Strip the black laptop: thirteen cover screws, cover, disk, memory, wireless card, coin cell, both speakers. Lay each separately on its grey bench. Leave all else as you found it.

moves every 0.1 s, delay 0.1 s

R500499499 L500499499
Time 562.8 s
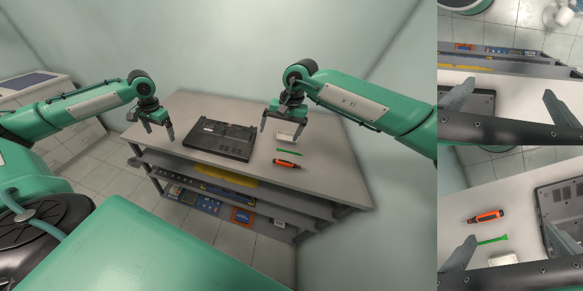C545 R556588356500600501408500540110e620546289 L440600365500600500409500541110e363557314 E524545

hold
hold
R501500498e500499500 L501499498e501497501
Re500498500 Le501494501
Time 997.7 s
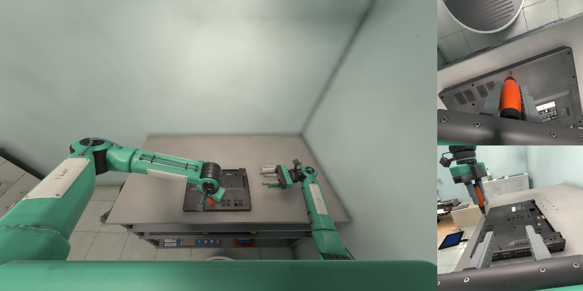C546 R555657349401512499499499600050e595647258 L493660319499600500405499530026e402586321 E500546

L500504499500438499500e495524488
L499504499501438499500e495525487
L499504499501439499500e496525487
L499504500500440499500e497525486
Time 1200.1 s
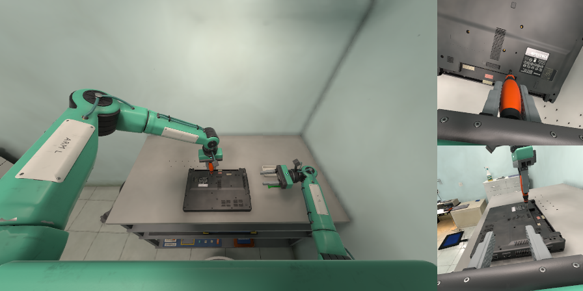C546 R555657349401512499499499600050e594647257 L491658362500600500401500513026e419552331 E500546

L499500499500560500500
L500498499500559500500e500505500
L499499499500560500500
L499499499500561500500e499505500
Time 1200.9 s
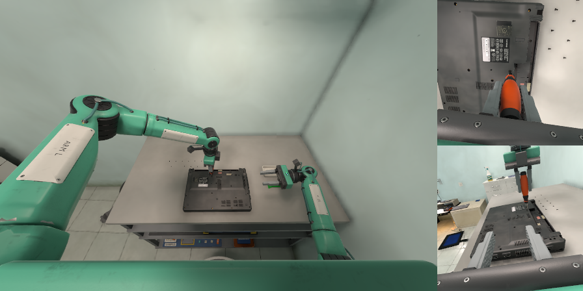C546 R555657349401512499499500600050e594647257 L491658362499600499534501594026e417555331 E500546

L499499499501560499500e499503500
L499499499500560500500
L500498499500561500500e501501500
L499499499500560500500
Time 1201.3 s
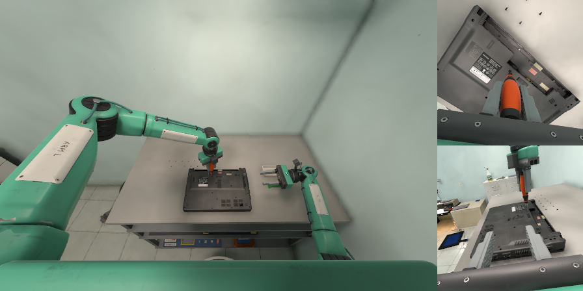C546 R555657349401512499499500600050e594647257 L491658362500600499595500532026e416555331 E500546

L499499499500559500500e500504500
L499500499500560500500e500504500
L500499499500560500500
L500499498500555500500e501501500
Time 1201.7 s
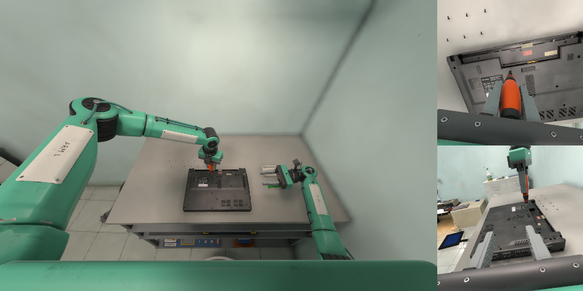C546 R555656349401512499499500600050e594647257 L491657362499600499584500446026e416556331 E500546

L499502499500535499500
L499505499500509499500
L499505498500478500500
L499504499500453500500e504503501
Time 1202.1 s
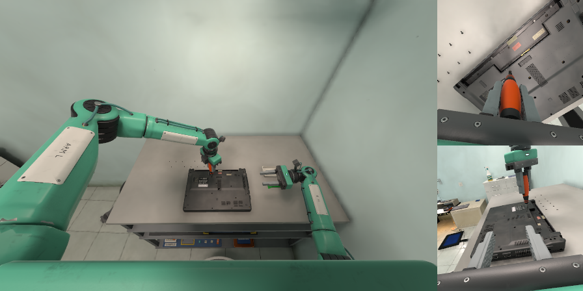C546 R555657349401512499499499600050e594647258 L491659363500600500574500432026e416557331 E500546

L499504499500441500500e504501501
L499504499500438500500e501502500
L499504499500438500500e501503500
L499504499500439500500e501503500
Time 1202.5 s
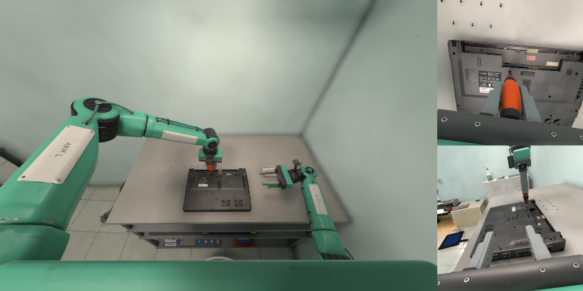C546 R555657349401512499499499600050e594647258 L491658363500600499599500513026e417556331 E500546

L499504499500439500500e501503500
L499504499500439500500e501502500
L499504499500439500500e501502500
L500504499501438500500e504503501
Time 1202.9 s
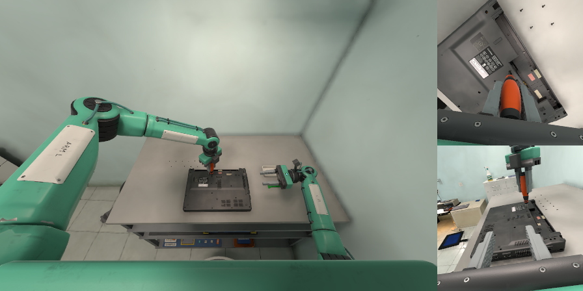C546 R555657349401512499499499600050e594647258 L491658363500600499552501585026e417556331 E500546

L500504499501438500500e504502501
L500504499501438499500e501500500
L499504499500438499500e500502500
L499504499500439499500e503502501
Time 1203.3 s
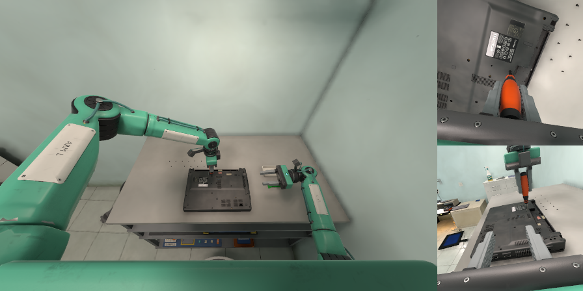C546 R555657349401512499499499600050e594647258 L491658363499600499466500594026e418555332 E500546

L500504499500438499500e501501500
L500504499501438499500e502501501
L500504499501438499500e501502500
L499504499501438499500e501500500
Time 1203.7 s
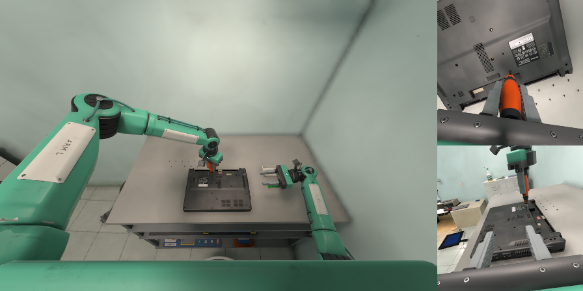C546 R555657349401512499499499600050e594647258 L491658363499600500405500532026e419553332 E500546

L499504500500438499500e504501501
L500504500500439499500e504502501
L500504499501439500500e505500501
L499504499501438500500e505499501
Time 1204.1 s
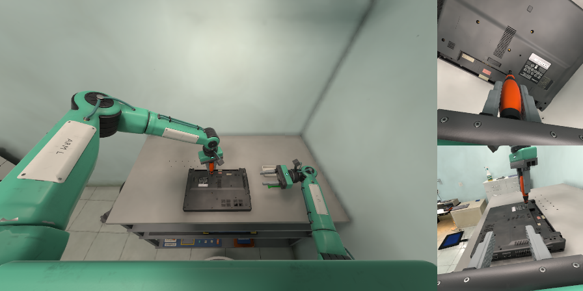C546 R555657349401512499499499600050e594647258 L491658363499600499416499446026e420552332 E500546

L499504500501439499500e504501501
L499504500501439499500e504501501
L499504499501438500500e505500501
L499504499501443500500e508494501
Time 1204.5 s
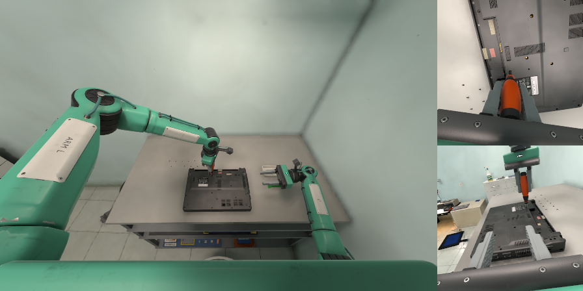C546 R555656349401512499499499600050e594647258 L491658363499600499490499401026e421550332 E500546

L499501499501463499500e507493501
L499498499500485499500
L499497499500496500500
hold
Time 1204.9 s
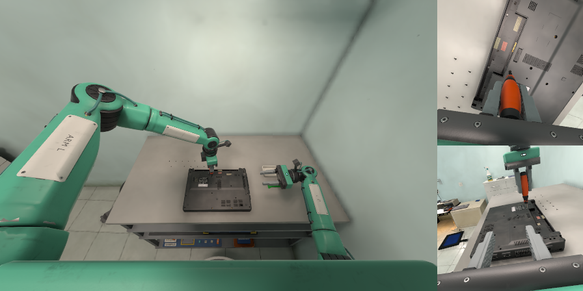C546 R555657349401512499499500600050e594647257 L491658362500600499522499403026e422547332 E500546

hold
hold
hold
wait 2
L499499499
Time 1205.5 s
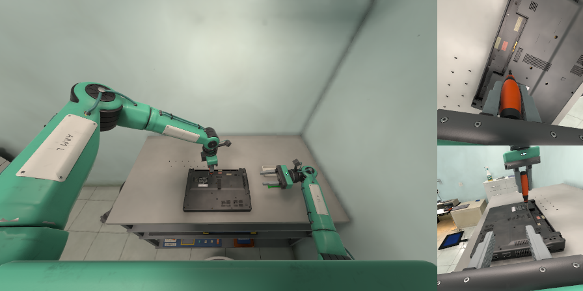C546 R555657349401512499499500600050e594647257 L491658362500600499523500403026e422547332 E500546

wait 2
L499499499500525500500e500502500
L499499499500550500500
L499499499500560500500e496509500
L499500499500559499500
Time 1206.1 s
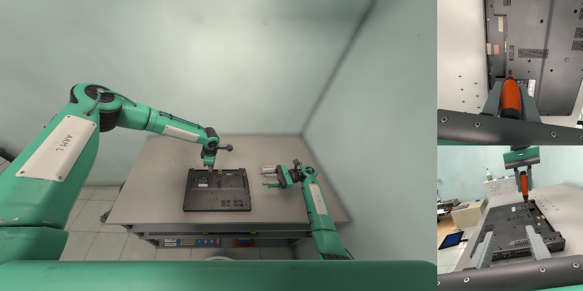C546 R555657349401512499499500600050e594647257 L491657362499600499465499406026e421548332 E500546

L499499499500560499500e497507500
L499499499500560500500
L499499499500560500500e499505500
L499500499500560500500
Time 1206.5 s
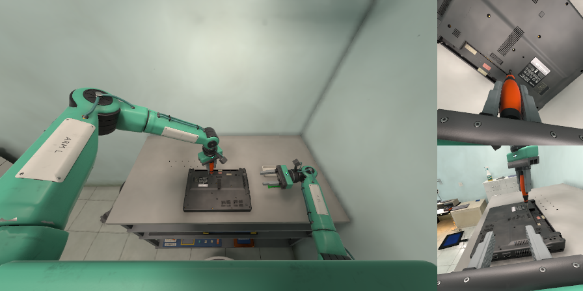C546 R555657349401512499499499600050e594647257 L491658362500600499405500468026e419551331 E500546

L499499499501560500500e499505500
L499499499501560500500
L499498499500561500500e499505500
L499499499500560500500
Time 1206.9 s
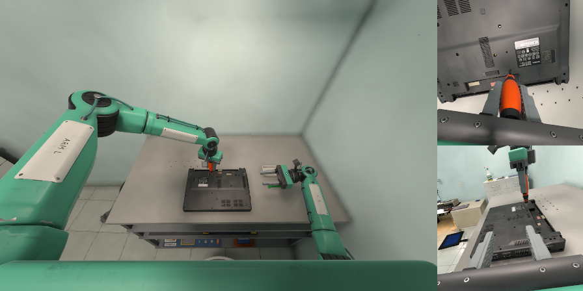C546 R555656349401512499499500600050e594647257 L491657362500600500416500555026e418552331 E500546

L500499499500560500500e500505500
L499499499500560500500
L499499499500560500500e499505500
L499500498500559500500e500503500
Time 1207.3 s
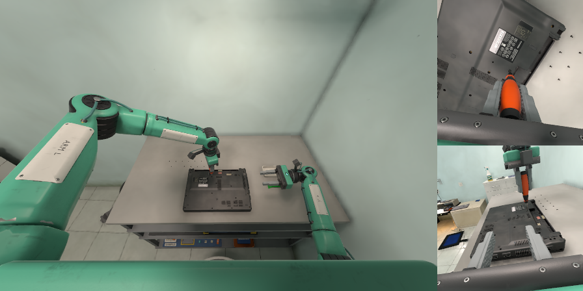C546 R555657349401512499499500600050e594647257 L491658362500600499490501599026e417554331 E500546

L500499499500561500500
L500498499501560500500e500503500
L499499499501560500500
L499499499500560500500e500504500
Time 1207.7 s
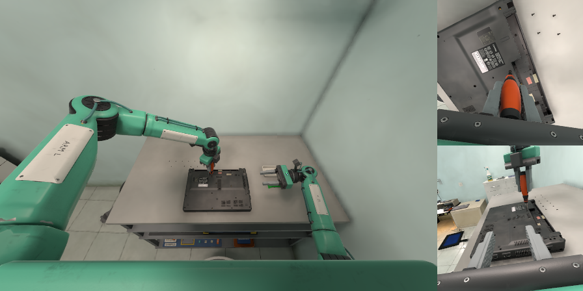C546 R555657349401512499499499600050e594647257 L491658362500600500572500570026e416555331 E500546

L499499499500560500500e500503500
L500499499500560500500
L500499499500561500500e500504500
L499499499500560500500e501501500
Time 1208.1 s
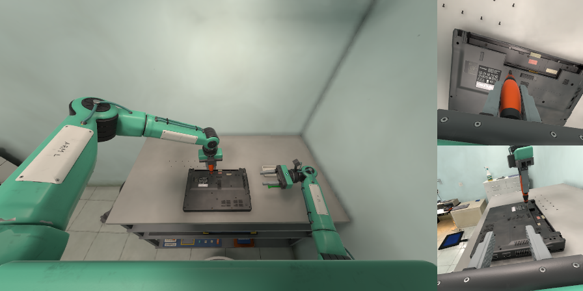C546 R555656349401512499499500600050e594647257 L491657363499600500599501488026e416556331 E500546

L499499499500560500500
L499499499500556499500e500502500
L499503498500536499500
L499504499500509500500
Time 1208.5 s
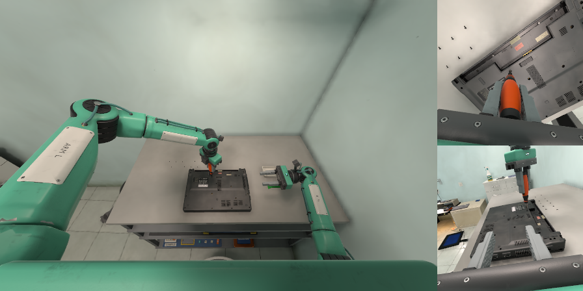C546 R555657349401512499499499600050e594647257 L491659362500600500564500424026e416557331 E500546

L499504499500477500500
L499504499500452500500e501504500
L499504499500441500500e504502501
L499504499500438500500e504501501
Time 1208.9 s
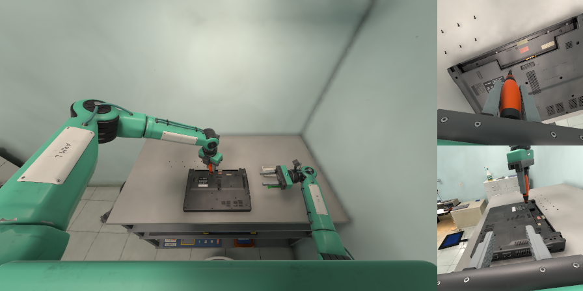C546 R555657349401512499499499600050e594647258 L491658363500600500595500468026e416557331 E500546

L499504499500438500500e501502500
L499504499500438500500e501503500
L499504499500438500500e501502500
L499504499500438500500e501503500
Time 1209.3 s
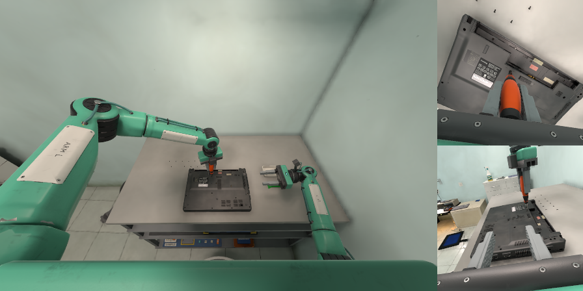C546 R555657349401512499499499600050e594647258 L491658363500600499584501554026e417556331 E500546

L499504499500438500500e501501500
L499504499501439500500e504500501
L499504499501438500500e503503501
L499504499500438500500e501503500
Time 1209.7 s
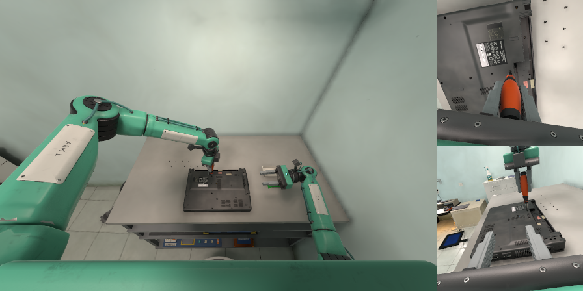C546 R555656349401512499499499600050e594647258 L491658363500600500509500600026e417555332 E500546

L499504500500439500500e504501501
L499504499500438500500e504501501
L499504499501438500500e503502501
L499504499501438500500e502501500
